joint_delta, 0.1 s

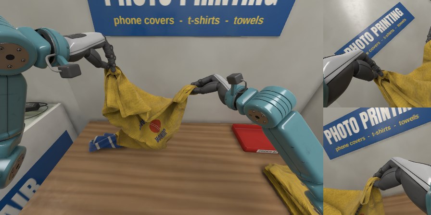R joints 52 33 -28 124 30 -65 94, 561 -101 414, 43 81 -39, 90 -38 21, 0, tips 15 38 125, 22 49 125, 4 46 125. L joints 73 28 -23 123 39 -92 31, 532 145 495, 58 -22 -78, -73 27 -62, 0, tips 6 -49 121, 20 -40 121, 4 -64 126. Torso joints 328. Base. Head 0 33. Camera 150 0 604, 84 0 -55, 0 -100 0

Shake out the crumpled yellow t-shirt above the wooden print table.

R568527513478593490441500t505538479i496475486m502489493 L464519507512510507492500t514472484i498513492m500514494 B500500500 E500501
